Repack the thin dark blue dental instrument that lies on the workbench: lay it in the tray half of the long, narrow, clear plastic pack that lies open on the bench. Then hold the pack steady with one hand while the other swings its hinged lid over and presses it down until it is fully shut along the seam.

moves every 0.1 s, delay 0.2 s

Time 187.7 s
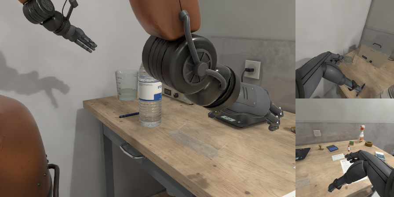C516 R542542361513568572599498484081t513490603i518589604m503590605r489590602e481446309 L452522490577563506517489402081t513510603i518411604m503411605r489410602e380431437

hold
Rt506503501i500503499m500501500
Rt531522501i501508497m500508499r500503499
Rt548548489i503520488m500521494r499511496
Rt541569472i504526481m500528489r497523487
Rt509574461i504523481m500525486r496525483
Rt488552469i502514487m500517487
Rt482526485i501505494m501508493r498509492
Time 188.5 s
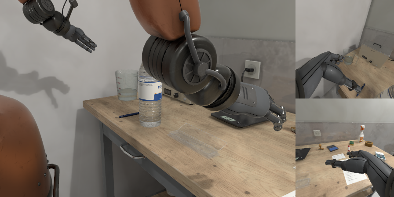C516 R542542361513568572599498484062t562533594i520606595m503610600r488602597e481446309 L452522491577563506517489402081t513510603i518411604m503411605r489410602e380431437

Rt490508497i500501499m501502498
Ri499484509m500491507r500498502
Rt501499501i498465509m500470513r502481511
Rt501498502i498457501m500454507r503460512
Ri499469493m500458497r503458504
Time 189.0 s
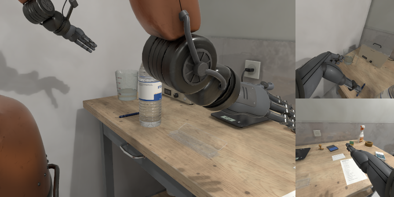C516 R542542361513568572599498484022t551584564i522613589m504624591r485620584e481446309 L452522491577563506517489402081t513510603i518411604m503411605r489410602e380431437

Rt502497502r502469496
Rt503497501i500495497m500491495r501485495
Rr500493496
hold
Lm500501500
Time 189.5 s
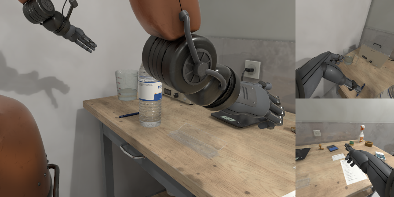C516 R542542361513568572599498484000t553581567i520568588m504572594r489569591e481446309 L452522491577563506517489402081t513510603i518411604m503411605r489410602e380431437

Li498500500m500516499r500509501
Li496500500m500537488r500536496
Li496500500m501546468r502553473
Li497500500m502534464r502543457
Lm501515474r502519463
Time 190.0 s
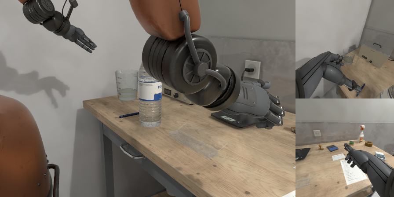C516 R542542361513568572599498484000t554580567i520568588m504571593r489566589e481446309 L452522491577563506517489402072t513510603i515411604m503440598r489436601e380431437

hold
Lm500501494r500501494
Lt500499500i500501500m500500496r500499496
L500501500501501500500t500492501i500509500
L502502500503504501500t500488496i500515491
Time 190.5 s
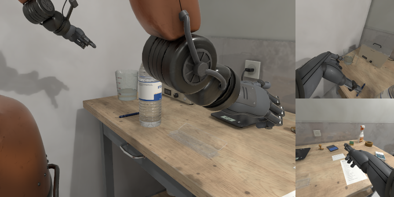C516 R542542361513568572599498484000t554580567i520568588m504571593r489566589e481446309 L452522491577563506517489402060t513510603i513411604m505464564r491467558e380431437

L504505501505507501500t500486490i500515487
L505507501507511501500t500488487i500510488
L506509501509514502500t500489490i500510495
L507510501510515502500t501489495i501511499
L507510501510515502500t501490498i501505500
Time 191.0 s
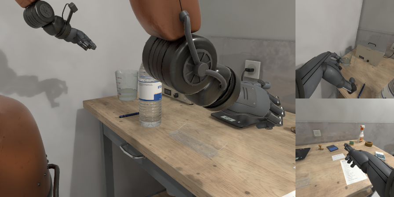C516 R542542361513568572599498483000t554580567i520568588m504571593r489566589e481446309 L453524491577564502504498400032t513492594i513432592m505463563r491466556e382433440

L507510501510515502500t501496500i501505500
L508510501510515502500t500499500
L508510500510515502500
L507511500510515502500t500498500i500501500
L507511500510515502500t500498499i500503499r500500499
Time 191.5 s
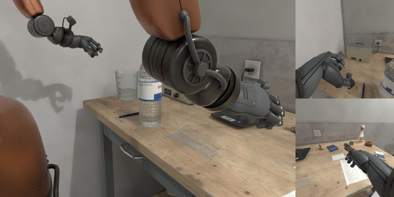C516 R542542361513568572599498483000t554580567i520568588m504571593r489566589e481446309 L458530491573568492475516404018t514483591i514442592m505463563r491466556e386438449

L508511501510515502500t500491497i501509496m500500498r500500498
L508511501511515502500t500497499i500503499m501500500r500500499
L507511501511515502500t500500501i499497501m500500501r500500501
L507511500510515502500m500500501
L507511500510515502500
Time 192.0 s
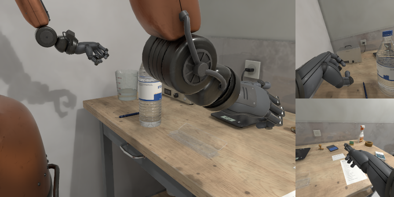C516 R542542361513568572599498483000t554580567i520568588m504571593r489566589e481446309 L462537491566573485446533422010t514477590i515446590m505464562r491466555e390446458

L508511501510515502500
L508511501510515502500
L508511500510515502500
L508512500510515502500
L508512500510515503500
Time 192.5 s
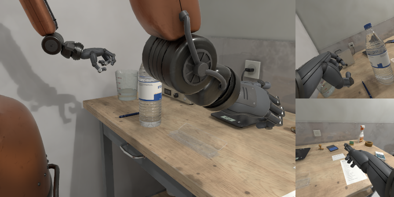C516 R542542361513568572599498483000t554580567i520568588m504571593r489566589e481446309 L466544491559579482426543448013t514479591i514442591m505464562r491466556e394453464

L508511500510515503500
L508511500510515502500
L508512499510515502500
L508513499510515502500
L508513500510515502500
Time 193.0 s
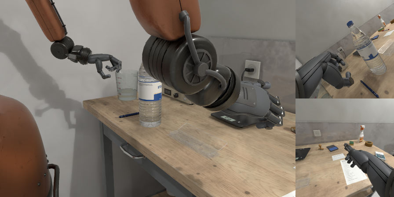C516 R542542361513568572599498483000t554580567i520568588m504571593r489566589e481446309 L470551491549585481413546481014t514479591i514442591m505464562r491466556e399459468

L508513500510515502500
L508512499510515502500
L508512499510515502500
L508513500510515502500
L508514500510514502500
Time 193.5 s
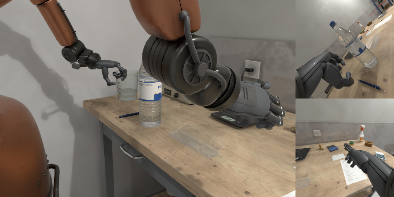C516 R542542361513568572599498483000t554580567i520568588m504571593r489566589e481446309 L474557491542590484411544512014t514479591i514442591m505464562r491466556e405465470

L507514499510514502500
L508513498510515502500
L508513499511515502500
L508514500511515502500
L507514499510515502500
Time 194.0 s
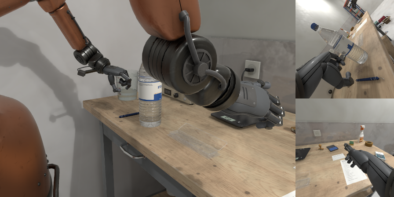C516 R542542361513568572599498483000t554580567i520568588m504571593r489566589e481446309 L478565491535593491417535544014t514479591i514442591m505464562r491466556e412472471

L507514499510515502500
L508515499510515502500
L508515499510515502500
L507514499510514502500
L507514499510514502500
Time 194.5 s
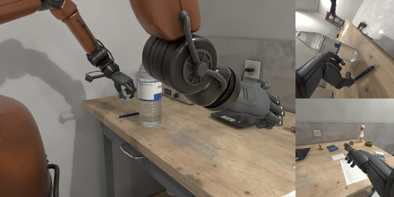C516 R542542361513568572599498483000t554580567i520568588m504571593r489566589e481446309 L482574491529596501435519574014t514479591i514442591m505464562r491466556e422481470

L506512499508512502500
L504508499506508501500
L502504499503504501500
L500501500
hold
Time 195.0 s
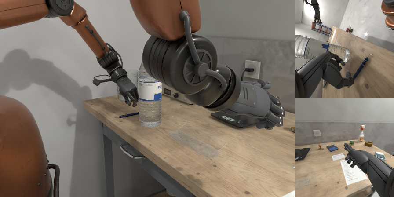C516 R542542361513568572599498483000t554580567i520568588m504571593r489566589e481446309 L485580491527596508450507586014t514479591i514442591m505464562r491466556e428485468

hold
L500500500
L501503501
L502508502
L503515503501499500500
L503519504501498500500
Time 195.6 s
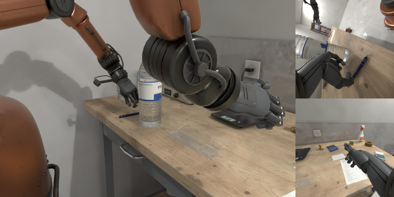C516 R542542360513568572599498483000t554580567i520568588m504571593r489566589e481446309 L485581492527596508450507586014t514479591i514442591m505464562r491466556e428487468

L502517503
L501513501
L501508500
L500505500
hold
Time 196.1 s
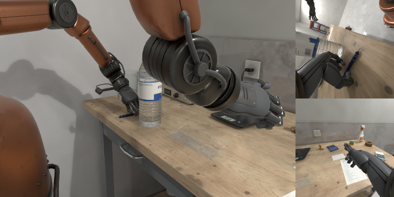C516 R542542361513568572599498483000t554580567i520568588m504571593r489566589e481446309 L486589493527596509448507585013t514479590i514442591m505464562r491466556e430495469

L500502500
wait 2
Lt501496501i501505500
hold
Li501505500
Lt500497500i500505500
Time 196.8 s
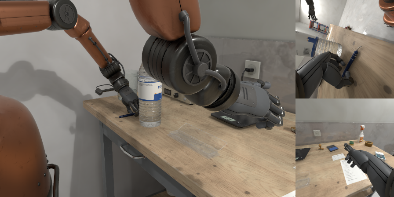C516 R542542360513568572599498483000t554580567i520568588m504571593r489566589e481446309 L486590493527596509448506585009t514476590i515446591m505464562r491466556e430495469

Li500505500
Lt500498500i500505500
Lt501503500i501505500
Li501505500
Li500505500
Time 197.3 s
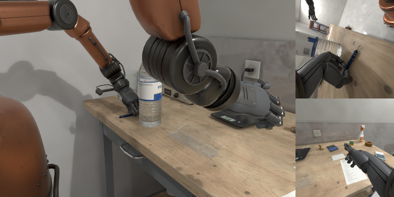C516 R542542360513568572599498483000t554580567i520568588m504571593r489566589e481446309 L486590493527596509448507585003t514474590i515452591m505464562r491466556e430495469

Lt500500501i499500500
Lt500497500i500501499m500500499r500500499
Lt501494499i501503498m500500497r500500497
L499501500t501494498i501505497
R501501503499498499500 L499499500m500500497r500500498
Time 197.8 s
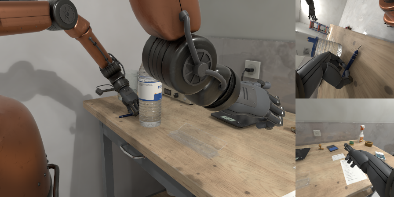C516 R542542360513568572599498483000t554580567i520568588m504571593r489566589e481446309 L486590493527596509448507585003t514474590i516455591m505464562r491466555e430495469

R502502507497495497500 L499497499t501495498i501507497m500500497r500500498
R503505512495491494500 L498492499t501497499i501505498r500500498
R505507515494488493500 L496486498500498500500t500499500i500503499m500500497r500500498
R506508518493486492500 L492484495500494500500r500500498
R506509519493485491500 L487484491501491499500m500499499r500499498
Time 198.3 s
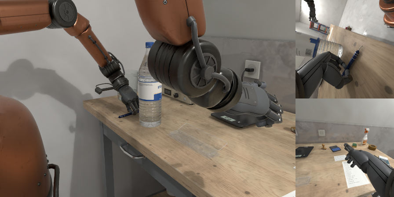C516 R543543364511571569599492494000t554580567i520568588m504571593r489566589e483448310 L486588493527596509448507585001t515473590i516456591m505464557r491466551e429493469

R505509519493485491500 L484486487501487499500t500498499e480464501
R505510519492486491500 L483488483501483499500i501503498
R506510519492486491500 L485491479501482499500t500497499i501504498
R506511519493486492500 L486493477501482500500t500496498m500500499r500500499
R506511519493486492500 L489494476501482500500t500495498i501505497m500500498r500499499
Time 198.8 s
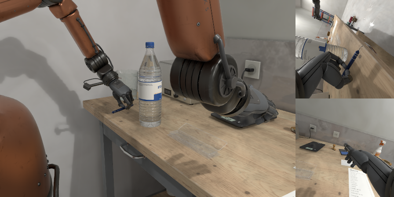C516 R547549374505580560595477523000t554580567i520568588m504571593r489566589e490454315 L478580486526595517430506571002t515474590i516456592m505463556r491465549e421476469

R505511519493486492500 L490495475501483499500i501506496r500499498e470490508
R504510517494487492500 L492496475500485500500t501494497e482492503
R504509514495489493500 L495497477500487500500t500496499i500504498m500500499e506488490
R504509513494490494500 L499498477500487499500t501496498i501505497e522486482
R505511515494489493500 L501498475501485499500t501495498i501506497e530486477
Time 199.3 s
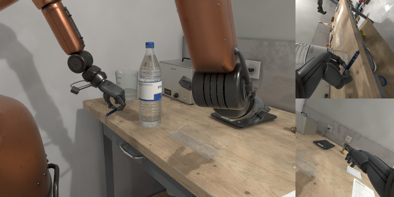C516 R550556385503586550580468551000t554580567i520568588m504571593r489566589e497462321 L473577472519595526410506544002t514473590i516456592m505463553r491464547e410466468

R505513518493487492500 L503497472502483500500t501497499i501504498e534487473
R505514519493485491500 L507498469502481500500t500498499i500503498m500500501r500500501
R505514519493485491500 L512498467501481500500m500500502r500501502
R505515519492486491500 L517498467501481500500
R505515520492486491500 L522499466502481499500m500500502
